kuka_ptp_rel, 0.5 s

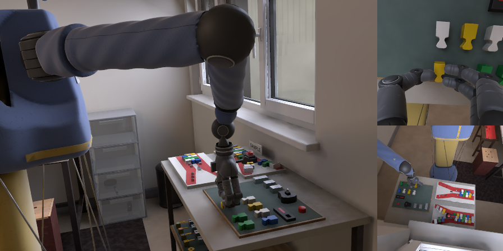R joints 96 59 -123 123 -65 -13 -111, 564 -378 27, 0 0 -100, -15 -99 0, 16, tips 0 -22 159, 15 17 160, -15 16 160. Torso joints 739. Camera 59 -1309 537, 37 90 -21, 92 -39 -7

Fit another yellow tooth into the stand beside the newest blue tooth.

PTP_REL {A1 -0.20, A2 -2.42, A3 1.98, A4 0.89, A5 -1.57, A6 0.64, A7 14.14}
GRIP(1.0)
SET_thumb({thumb_x 0.0, thumb_y 1.3, thumb_z 0.8})
SET_index({index_x 0.0, index_y -1.8, index_z -0.6})
